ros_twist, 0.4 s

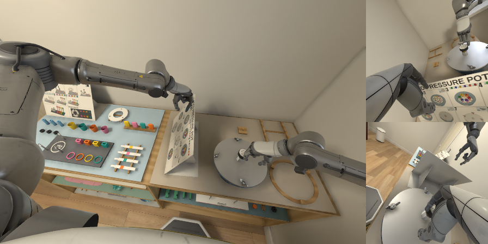R 455 -275 1022, 1 0 -100, 32 95 0, 30, tips 13 15 134, 18 76 135, 6 47 80, -11 43 71. L 632 80 1156, 1 0 -100, -49 87 0, 24, tips 14 -23 135, 17 -79 136, 7 -47 80, -11 -44 71. Base. Camera 129 10 1627, 65 9 -75, 14 -99 0

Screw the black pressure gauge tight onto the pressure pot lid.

right_twist: {linear: {x: 0.080, y: 0.047, z: -0.006}, angular: {x: -0.01, y: 0.00, z: 0.19}}
right_gripper: {position: 0.039}
right_thumb: {thumb_x: 0.000, thumb_y: 0.000, thumb_z: 0.000}
right_index: {index_x: 0.000, index_y: 0.019, index_z: 0.001}
right_middle: {middle_x: 0.000, middle_y: 0.000, middle_z: 0.000}
right_ring: {ring_x: 0.000, ring_y: 0.000, ring_z: 0.000}
left_twist: {linear: {x: 0.005, y: 0.001, z: -0.003}, angular: {x: 0.00, y: 0.00, z: 0.00}}
left_gripper: {position: 0.023}
left_thumb: {thumb_x: 0.000, thumb_y: 0.000, thumb_z: 0.000}
left_index: {index_x: 0.000, index_y: 0.000, index_z: 0.000}
left_middle: {middle_x: 0.000, middle_y: 0.000, middle_z: 0.000}
left_ring: {ring_x: 0.000, ring_y: 0.000, ring_z: 0.000}
cmd_vel: {linear: {x: 0.000, y: 0.001}, angular: {z: 0.001}}
